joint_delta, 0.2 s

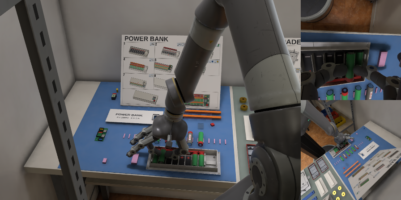R joints 28 41 15 121 4 15 -73, 537 -71 28, 16 16 -97, 70 68 22, 11, tips 0 -19 158, 30 108 169, 0 15 160, -30 108 169. Torso joints 819. Base. Camera -150 449 860, 67 -47 -57, -60 -79 -5

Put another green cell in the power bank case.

R500500500503501497502489t500502499i500500500m500497498r500500500 B500500500
